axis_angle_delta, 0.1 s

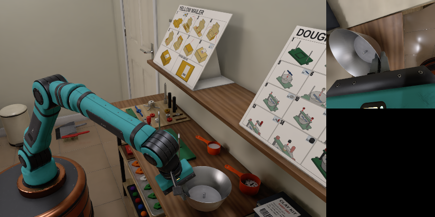R 662 -743 85, 36 4 -93, -93 -10 -36, 4. Base. Camera 431 -1336 722, 24 86 -45, 96 -28 -2

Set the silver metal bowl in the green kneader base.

position: -1.9 5.6 2.6; rotation: 0.01 -1.00 0.03 0.5; gripper: 0.0
